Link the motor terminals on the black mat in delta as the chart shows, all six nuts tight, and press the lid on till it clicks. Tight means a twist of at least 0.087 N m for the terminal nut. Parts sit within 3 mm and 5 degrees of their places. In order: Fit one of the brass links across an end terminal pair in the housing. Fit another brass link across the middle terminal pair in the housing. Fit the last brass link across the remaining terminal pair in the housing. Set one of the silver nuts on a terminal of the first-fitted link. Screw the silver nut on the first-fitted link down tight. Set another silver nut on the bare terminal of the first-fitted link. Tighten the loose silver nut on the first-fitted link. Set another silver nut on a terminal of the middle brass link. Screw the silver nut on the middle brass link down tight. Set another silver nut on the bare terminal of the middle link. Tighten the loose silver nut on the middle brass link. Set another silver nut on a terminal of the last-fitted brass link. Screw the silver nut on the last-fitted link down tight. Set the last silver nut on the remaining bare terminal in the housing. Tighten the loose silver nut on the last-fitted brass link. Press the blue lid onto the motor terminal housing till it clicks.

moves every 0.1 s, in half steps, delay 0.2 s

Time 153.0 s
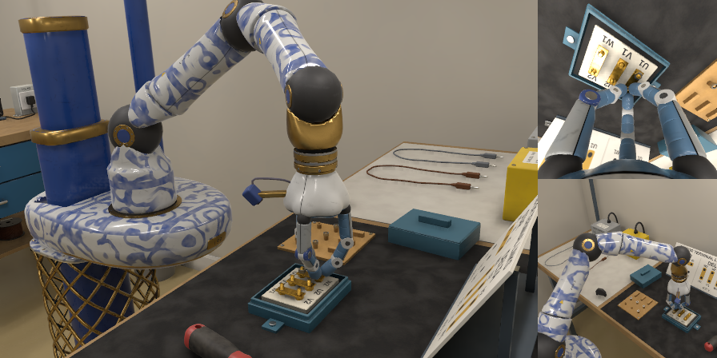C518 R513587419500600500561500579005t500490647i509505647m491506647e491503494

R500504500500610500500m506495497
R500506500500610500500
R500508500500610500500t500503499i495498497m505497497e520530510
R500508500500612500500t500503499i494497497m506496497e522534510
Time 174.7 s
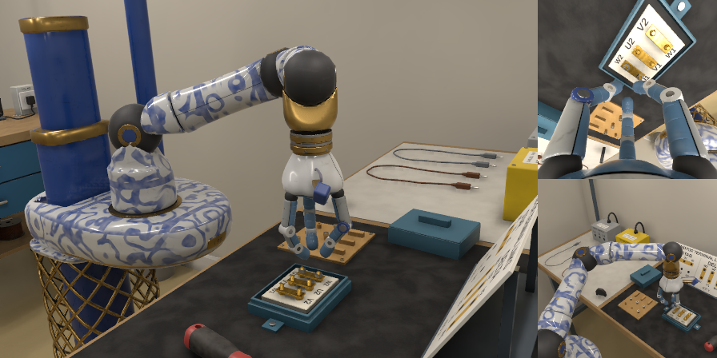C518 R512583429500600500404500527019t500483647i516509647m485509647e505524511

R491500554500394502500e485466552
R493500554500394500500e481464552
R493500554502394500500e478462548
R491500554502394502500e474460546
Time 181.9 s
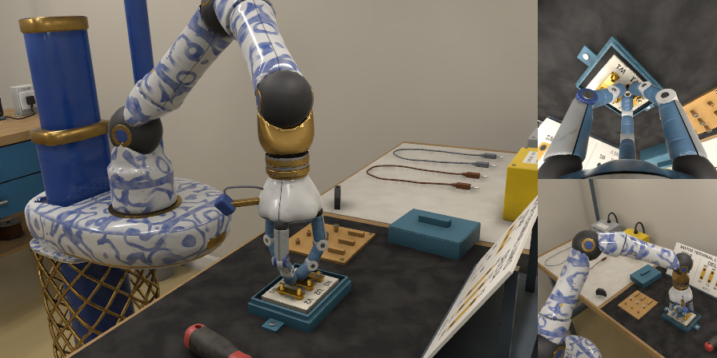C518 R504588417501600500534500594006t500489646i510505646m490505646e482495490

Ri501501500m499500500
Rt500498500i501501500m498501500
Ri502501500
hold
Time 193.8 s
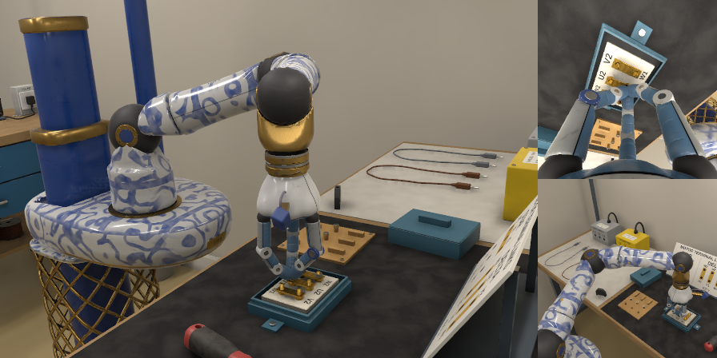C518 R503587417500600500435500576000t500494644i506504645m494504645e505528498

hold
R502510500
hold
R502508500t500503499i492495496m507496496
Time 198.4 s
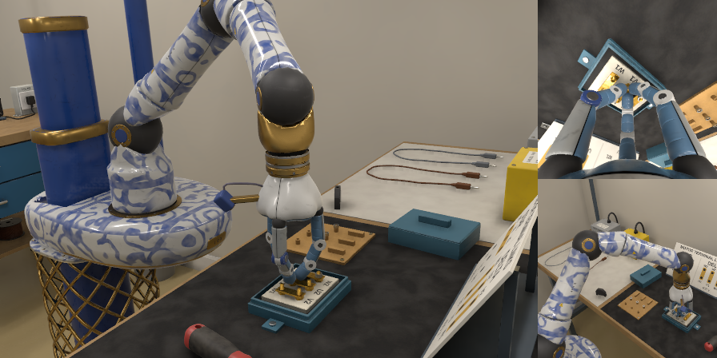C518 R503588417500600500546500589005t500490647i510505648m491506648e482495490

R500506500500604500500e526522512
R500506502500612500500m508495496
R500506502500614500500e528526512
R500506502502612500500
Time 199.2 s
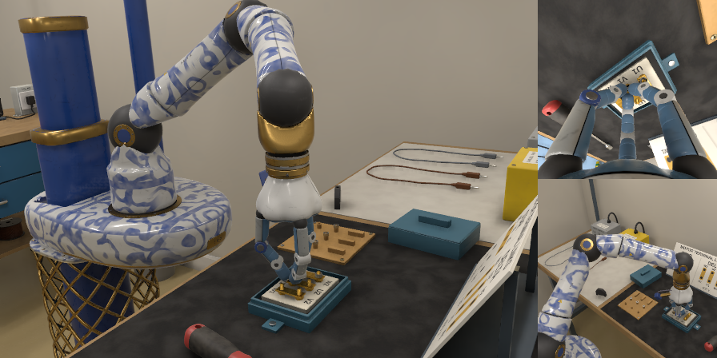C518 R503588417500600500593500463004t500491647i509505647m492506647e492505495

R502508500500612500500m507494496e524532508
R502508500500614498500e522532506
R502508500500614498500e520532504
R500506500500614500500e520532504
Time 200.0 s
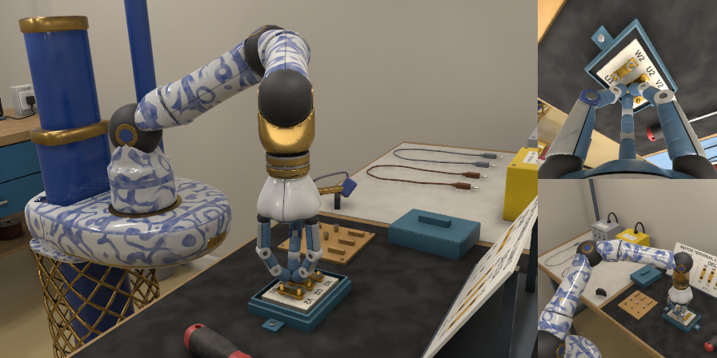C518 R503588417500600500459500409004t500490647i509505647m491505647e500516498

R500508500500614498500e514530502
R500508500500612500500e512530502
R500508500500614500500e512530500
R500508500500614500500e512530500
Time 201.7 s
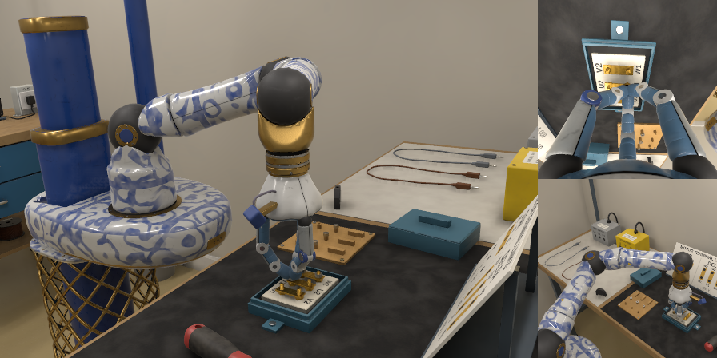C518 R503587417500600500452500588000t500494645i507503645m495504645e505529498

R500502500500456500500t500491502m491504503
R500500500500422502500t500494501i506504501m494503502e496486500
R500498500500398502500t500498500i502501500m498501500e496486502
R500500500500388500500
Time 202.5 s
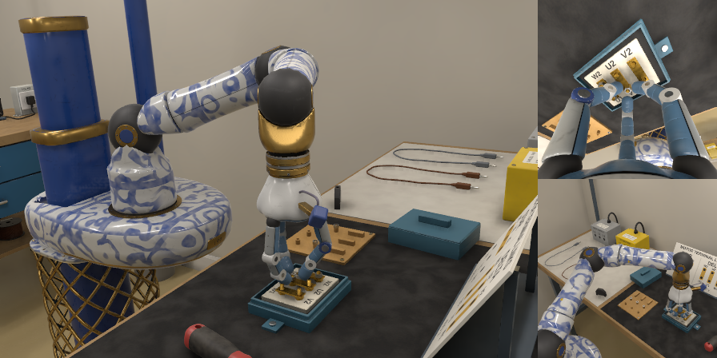C518 R504587417500600500400500495015t500484647i514508647m486508646e503523498

R500500500500386500500e490478498
R500500500500388500500
R500500500500388500500e488476498
R500498500500388500500
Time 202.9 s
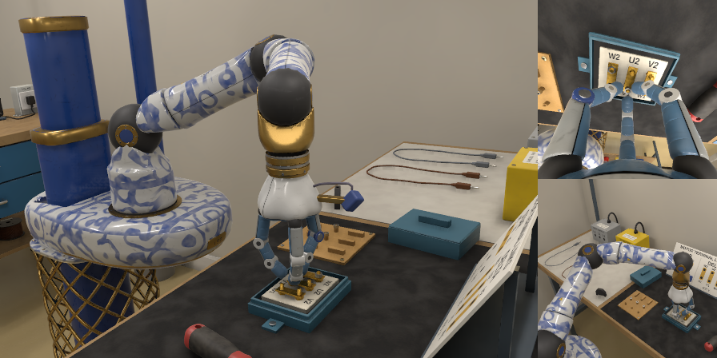C518 R503588417500600500435500424015t500485647i513508647m486508646e501518498

R500500500500388502500e486474496
R500500500500388502500
R500500500500388500500e484474494
R500498500500388500500
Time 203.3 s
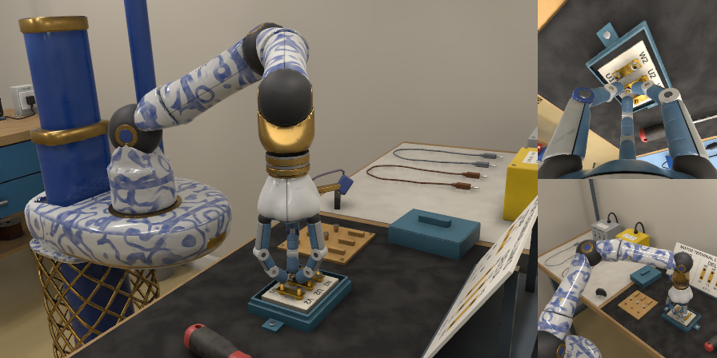C518 R503588417500600500500500400015t500485647i513508647m486508646e499514498

R500498500500388500500e482474492
R500498500500388500500
R500500500500386500500e478474490
R498500500500388502500
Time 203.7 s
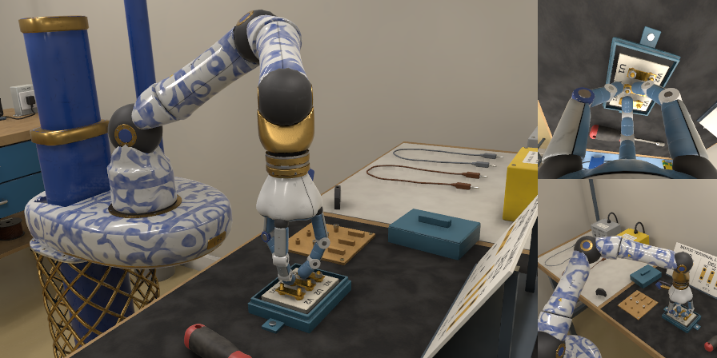C518 R504587417500600500579500439015t500485647i513508647m486508646e494506496

R498500498500388502500e478476490
R500498500500388500500
R500498500500388500500e476476488
R500500500500388500500
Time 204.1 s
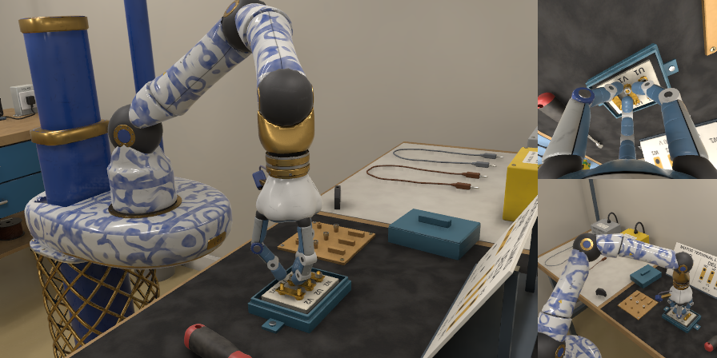C518 R503588417500600500599500516015t500485647i513508647m486508646e489501493

R500500500500388502500
R500500500500388500500e476480488
R500500500500412500500
R500500500500456500500
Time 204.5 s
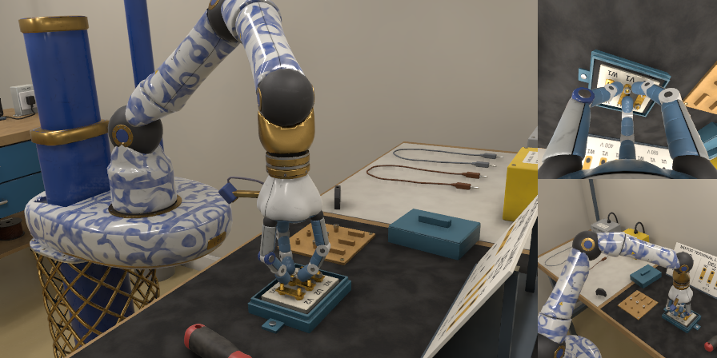C518 R503587417500600500557500582015t500485647i513508647m486508646e483496491

hold
hold
R500500500500500500500
hold
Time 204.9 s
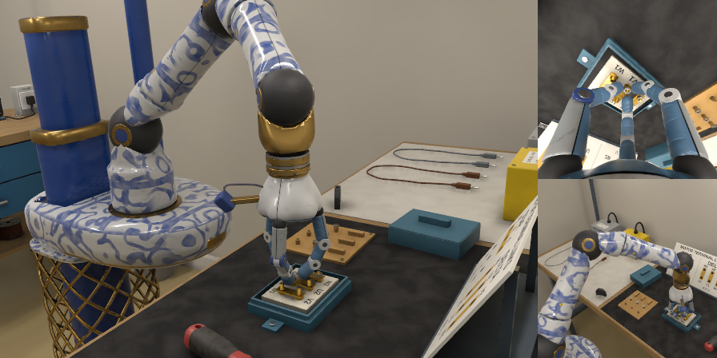C518 R503588417500600500539500592015t500485647i513508647m486508646e482495490

hold
R498500500500514500500t500505500i496497500m504498500
R498500500500526500500
R500498500500522500500t500505500i496497500
Rt500505500i495497500m504498500
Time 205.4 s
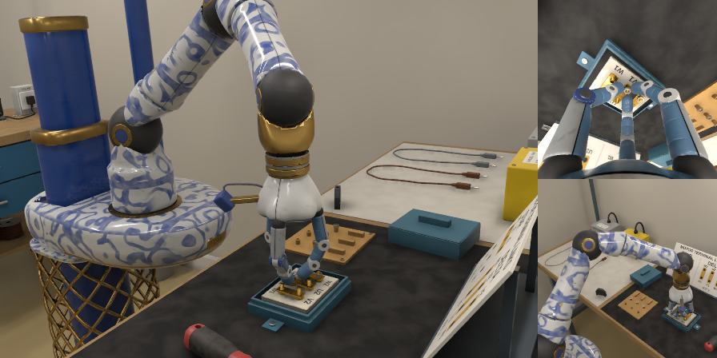C518 R503588417500600500548500588009t500488647i511506647m489507646e483496490

R500502500t500505500i495497500m504498500
R500504500500502500500t500500499i499500499m504498500
R500508500500514500500t500503498i495498497m502498498
R500510500500534500500t500506496i491495494m506496495
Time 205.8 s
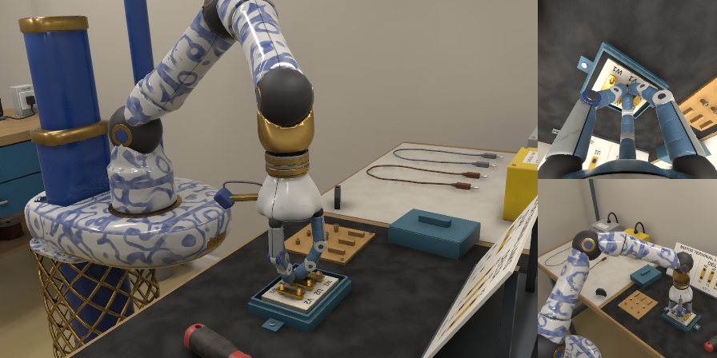C518 R503587417500600500552500586004t500491647i509505648m491505647e483496490

R500508500500566500500t500507497i491495495m506496496e520518510
R500508500500592500500e528526514
R502508500500606500500m504497498e530528514
R500510500500610500500i493497497m505497497e528528512
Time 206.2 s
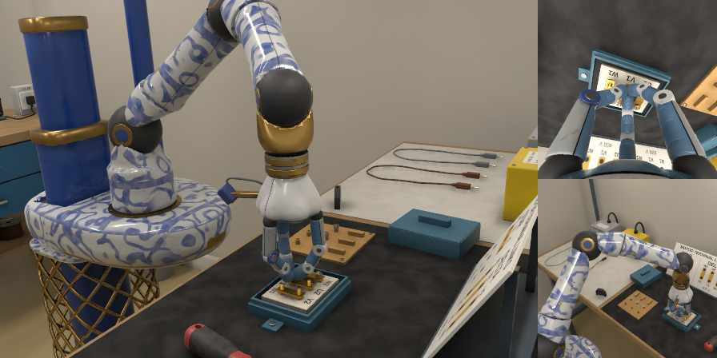C518 R503587417500600500582500557000t500495645i507503645m493504645e486498492

R500510500500612500500t500503499i492496496m506496497e528528510
R500510500502610500500t500504498i491495495m507495496e528530508
R500510500500612500500t500505497i490495494m509495495e528532508
R500510500500612500500e524532508
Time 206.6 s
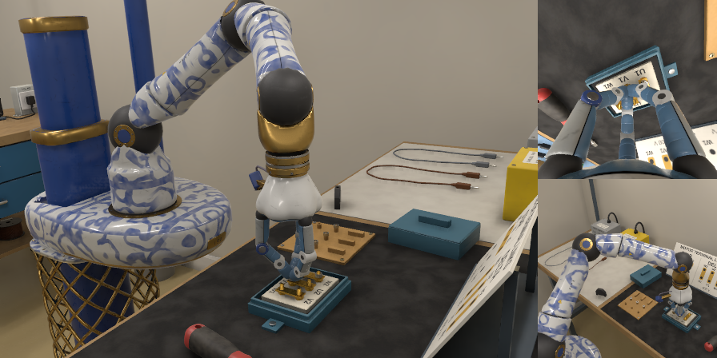C518 R503587417500600500598500482000t500495645i507503645m493504645e491503495

R500510500500610500500e522530506
R500510500500610500500e522530506
R500510500500610500500e522532506
R498510500500610498500e522534504
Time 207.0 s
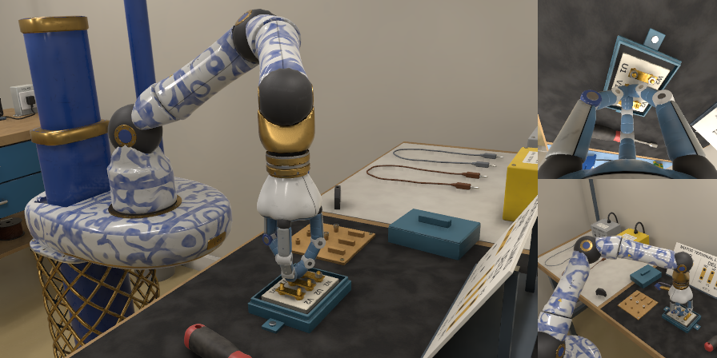C518 R503587417500600500556500417000t500495644i506503645m493503645e496509497

R498510500500610498500t500505498e520532504
R500510500502612500500e518532502
R500510500502612500500e516532502
R500512500500610500500e516532504
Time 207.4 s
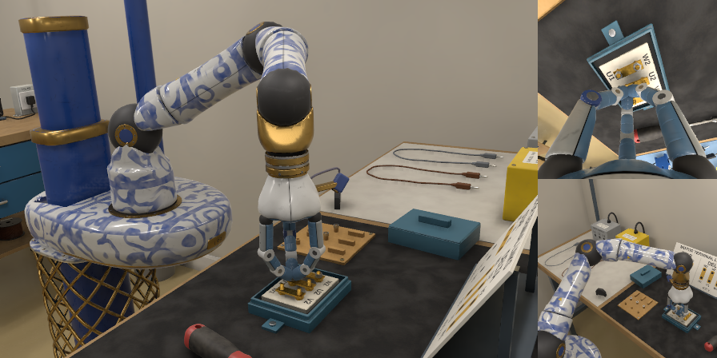C518 R503587417500600500481500402000t500495644i506503645m493504645e499515498

R500512502500610500500e516532504
R500512500500610500500e514530502
R500512500502610500500e514532500
R500512500502610500500e512530500
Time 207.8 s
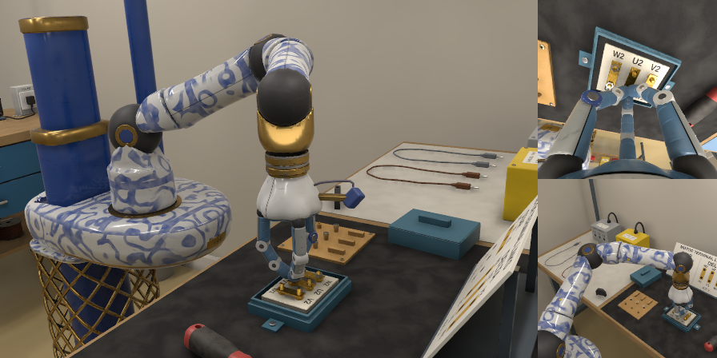C518 R503587417500600499417500444000t500496644i506504645m493503645e502520498

R500512500502612500500e510526500
R500512502500612500500e510526500
R500512502500610502500e510526502
R500512502502610500500e510528500
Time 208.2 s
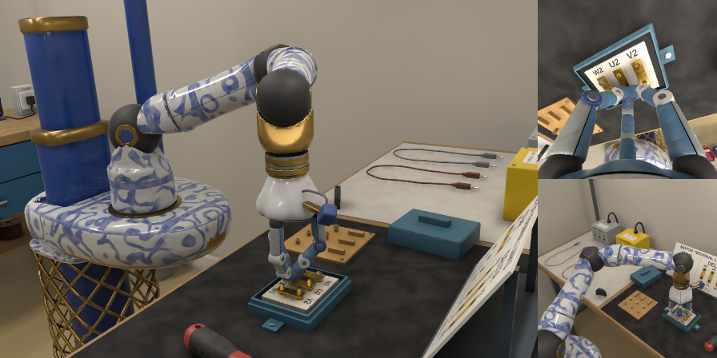C518 R503587417501600500402501519000t500495645i506504645m494504645e504525498

R500512502502610500500e508526498
R500512502502604500500e508526500
R500512502500568502500
hold
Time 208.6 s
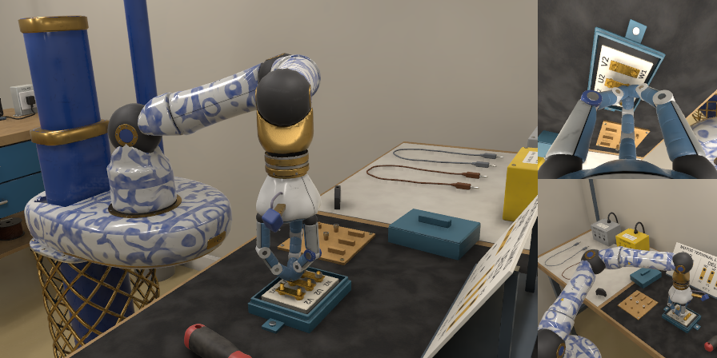C518 R503587417500600500443501582000t500495645i506504645m494505645e505529498

hold
R500512500502500500500
Ri491494495m507494495
R500508500t500502499i495496497m504496497
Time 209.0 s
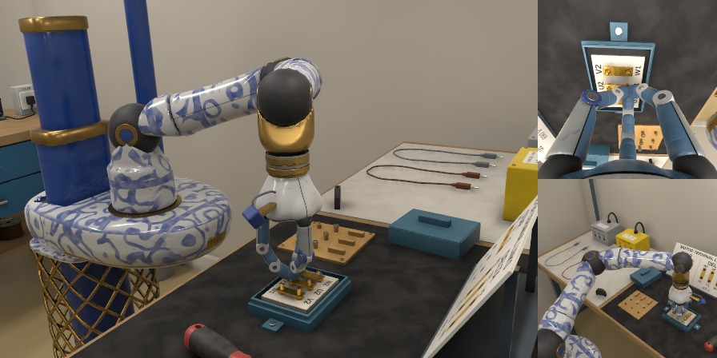C518 R503587417500600499453501588000t500495645i506504645m494505645e506530498

R500506500502498500500t500495501i502500500m497500500
R502504500502488500500t500490501i507503501m493502501
R502502500500472500500t500489502i508504501m494503501
R500502500500440500500t500490503i508505502
R498500500500408500500t500497501e496486502
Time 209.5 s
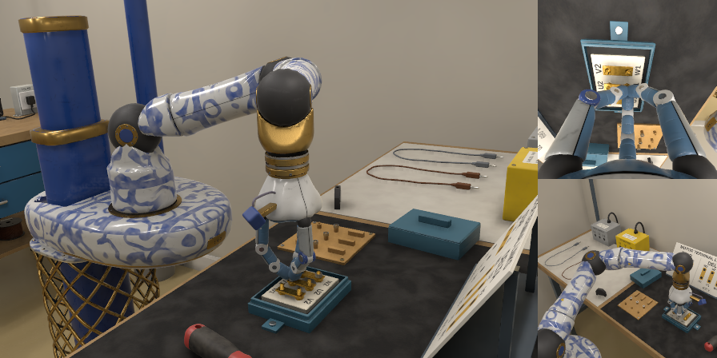C518 R503588417500600500450500587001t500492644i507504645m491505645e505529498

R498498500500392500500i501501501
R500500500500388500500e494482502
R500500500500390500500i499499500
R500500498500388500500t500501500e492480500
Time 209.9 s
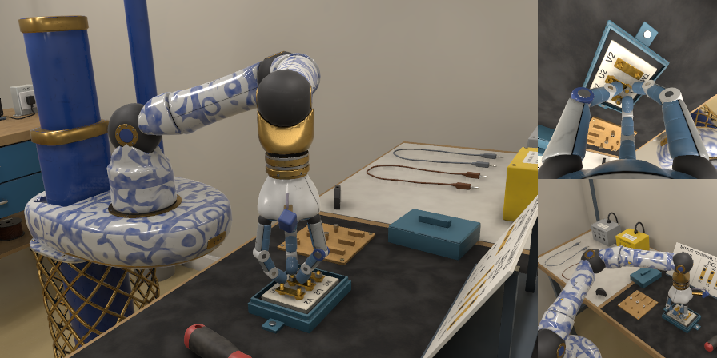C518 R503588417500600500411500546016t500484647i514509647m487508646e504526498

R500500500500388500500
R500500500500390500500e490478500
R500500500500390500500
R500498500500390500500e488476500
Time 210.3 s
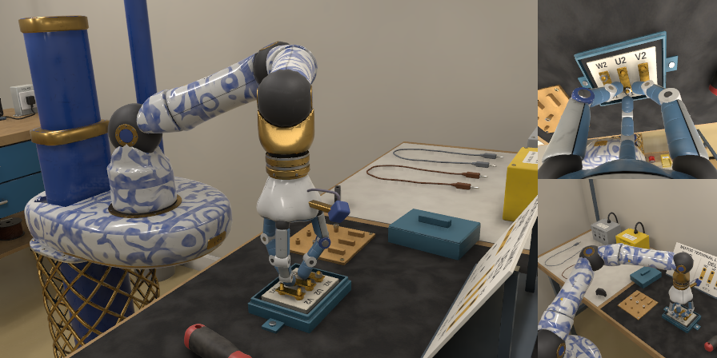C518 R503588417500600500409500458015t500485647i514508647m487508646e502520498

R498498500500388500500
R500500502500388500500e488476498
R500500500500388500500
R500500500500388500500
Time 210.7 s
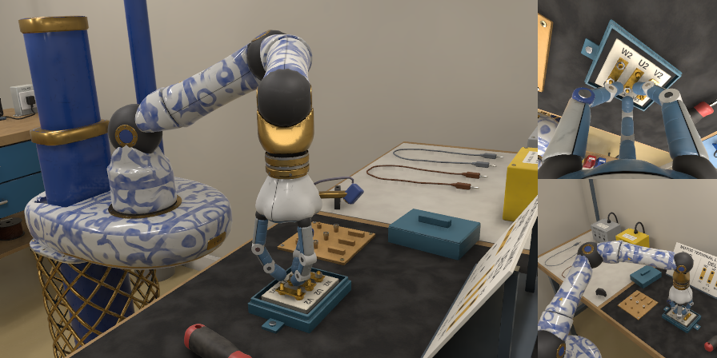C518 R503588417500600500466500406015t500485647i514508647m487508646e499515498

R500500500500390500500e484474496
R500500500500390500500
R500500500500390500500e482476494
R500498498500390500500
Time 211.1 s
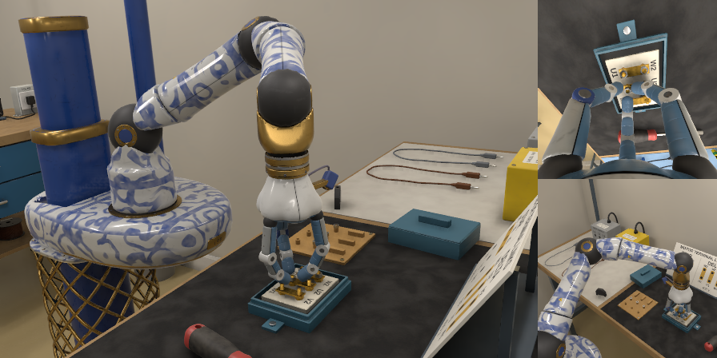C518 R503588417500600500544500410014t500485647i513508646m487508646e496509496

R500498500498388502500
R500500500498388502500e480474492
R500500500500390500500
R500500500502390500500e478478488
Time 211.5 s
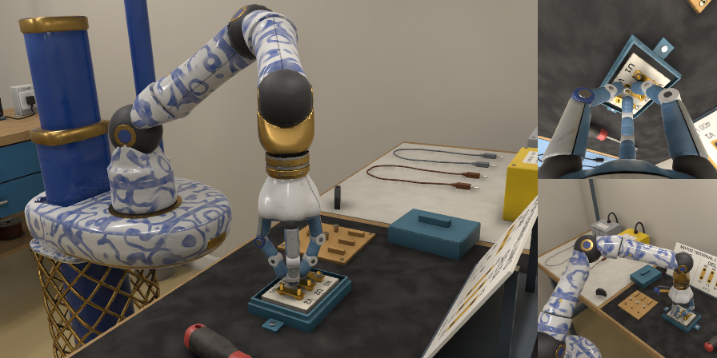C518 R503588417500600500595500469014t500485647i513508647m487508646e491503495

R500498500500390500500
R500500500500390500500e476480490
R498500500500388500500
R500500500500396502500
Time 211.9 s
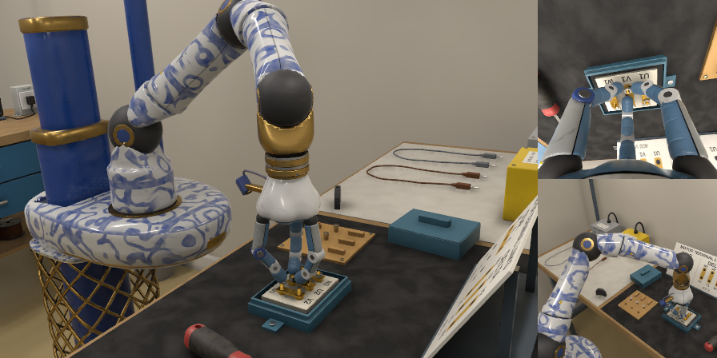C518 R504588417500600500589500546014t500485647i513507647m487508646e486498492

R500500500498434500500
R500500500
R500500500500496500500
hold
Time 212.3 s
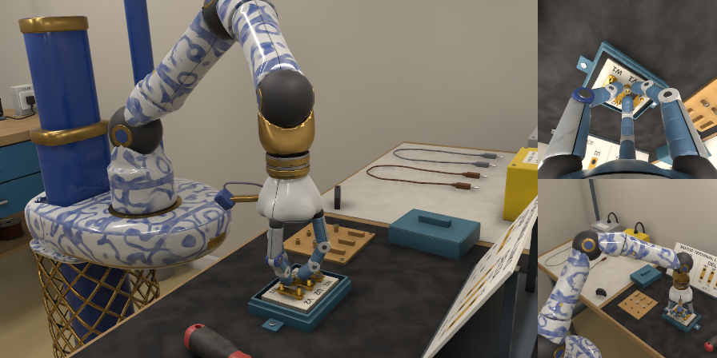C518 R503588417500600500547500588014t500485647i513507647m487508646e482495490

hold
R500498500500508500500t500503500i498499500m501499501
R500498500500514500500t500505500i496498500m503498501e508506504
R500498500500512500500t500505500i496497500m504498500
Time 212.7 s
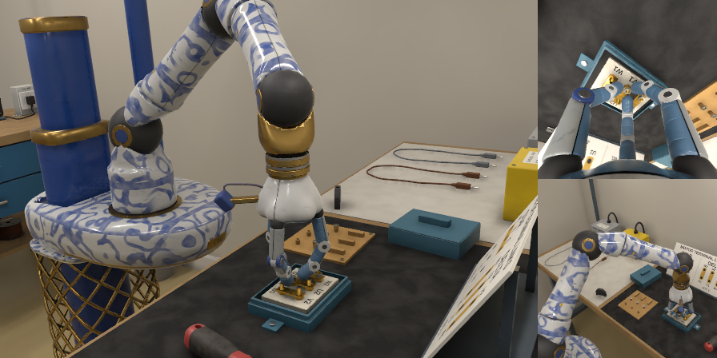C518 R503588417500600500547500588014t500485647i513507647m487508646e482496490

Rt500505500i495497500m505497500
R500502500t500505500i495497500m505497500
R500504500500502500500t500500499i499500500m505497500
R500506500500514500500t500503498i496498497m503498497
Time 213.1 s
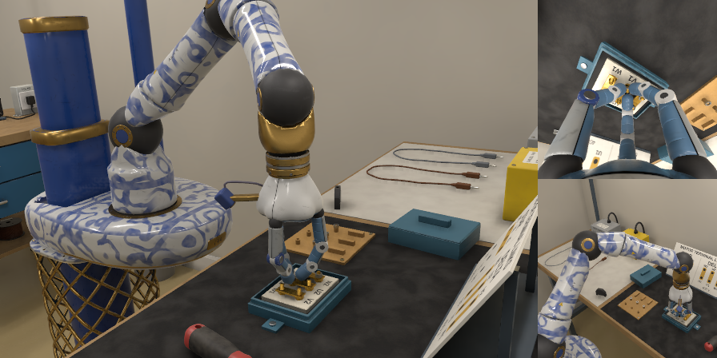C518 R503588417500600500553500585005t500490647i509505647m491506647e483496491

R500510500500534500500t500506497i492495495m507496495
R498510500500568500500t500507497i491495495
R500508500500596500500i492496496e528524510
R500508500502610500500t500504498m504496497e532530514
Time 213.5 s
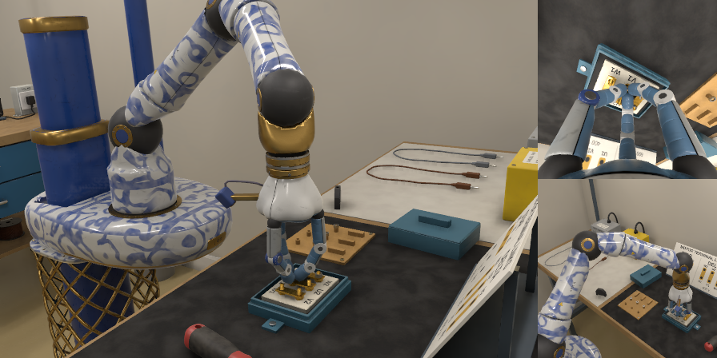C518 R503588417500600500566500575001t500492646i508504646m493505646e485497491

R500510500500614500500t500502499m506496497e532530512
R500510500500614500500t500503498i492497496m507496496e528530510
R500510500500614500500t500504498i491496495m508495495e528530510
R500510500500612500500t500505498i490496495m509494495e526532508
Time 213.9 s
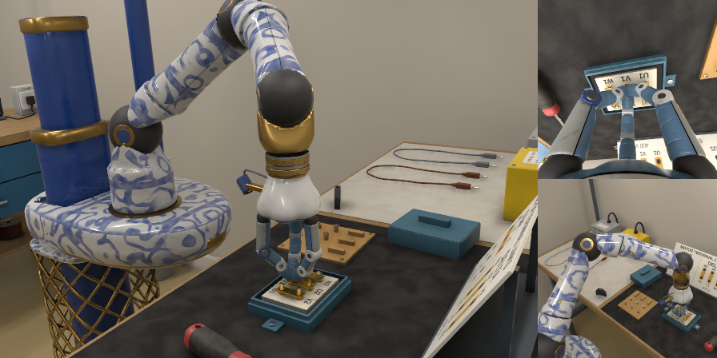C518 R503588417500600500600500507000t500495645i507503645m494504645e490502494

R500510500500614500500e526532508
R500510500500614500500e524534506
R500510500500614498500e522532506
R500510500500614498500e522532504
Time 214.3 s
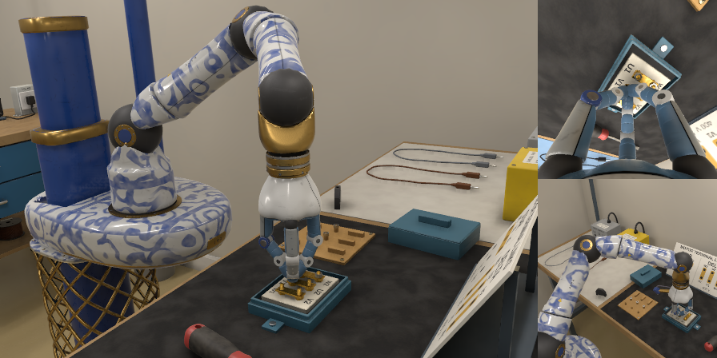C518 R503588417500600500574500433000t500495645i506503645m493504645e495508496

R500512500502614500500e520534504
R500512500502614500500e520534502
R500512500500612500500e518532504
R500512500500612500500e518532504
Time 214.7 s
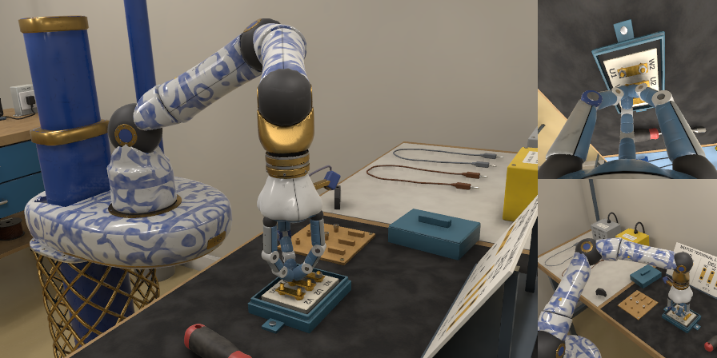C518 R503588417500600500502500400000t500495645i506503645m493503645e499514497

R500512502500614500500e516532504
R500512502500614500500e516534502
R500512502502606500500e512530502
R500512502502568500500
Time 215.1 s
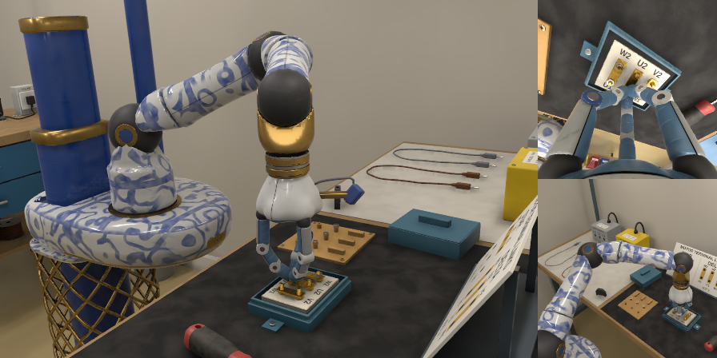C518 R503588417500600500437500423000t500495645i506503645m493503645e501518498

R500512502500528500500
hold
hold
R500514500t500507496i488493492m512494492
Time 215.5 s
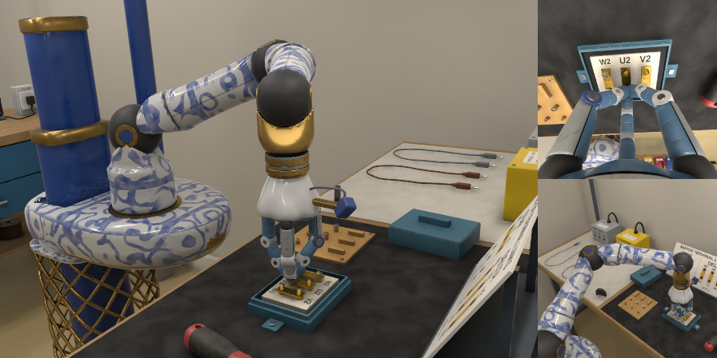C518 R503588417500600499407500463000t500495645i506503646m494503645e503522499

R500518500t500515490i478487483m522488483
R500520500502504500500t500519487i474485478m526486478
R502524500502510500500i473485477
R502524500502520502500t500520486i472484476m527485476
R502524500502530502500t500521485i472484475m528484475
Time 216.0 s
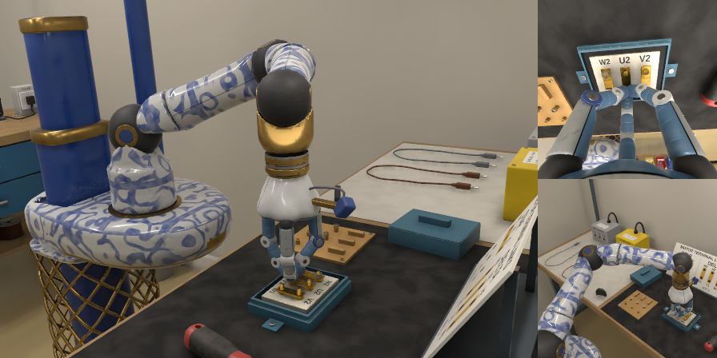C518 R503588417501600499406500465000t500495645i506503645m494503645e503522498

R502524500502536500500i471483474m529484474
R500524502502538500500t500522484i470483473m530484473e508520500
R502524502502538500500i470483472m530483472e510524502
R502524502502538500500
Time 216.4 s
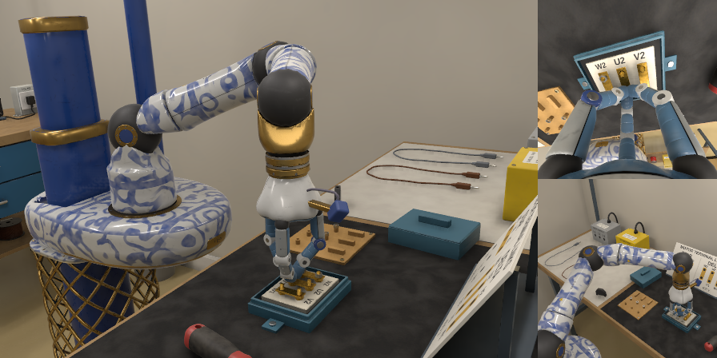C518 R503588417500600499401500486000t500495644i506503645m494503645e503523498

R502524500502538500500
R502524500502538500500
R502524500502538500500
R502524500502538502500
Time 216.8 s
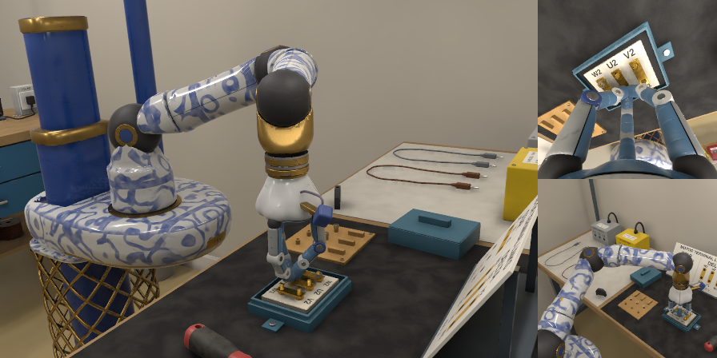C518 R503588417500600500401501513000t500495644i506503645m494503645e504525498

R502524500502538502500
R502524502500538500500e508522502
R502524502500538500500e508522502
R502524500502538500500e506520500
